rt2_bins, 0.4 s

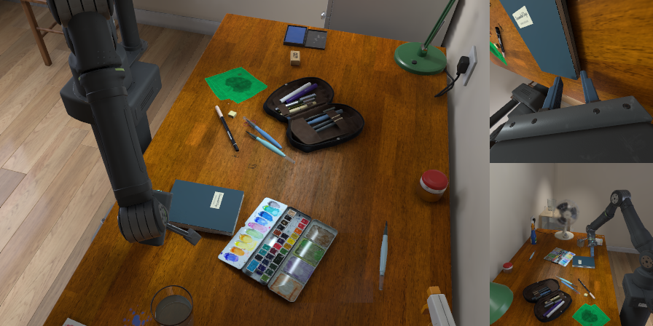R 357 309 43, -58 -16 -80, 81 5 -59, 36. Camera 884 644 903, -64 -17 -75, -27 96 1

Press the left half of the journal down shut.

0 115 143 143 135 113 125 172
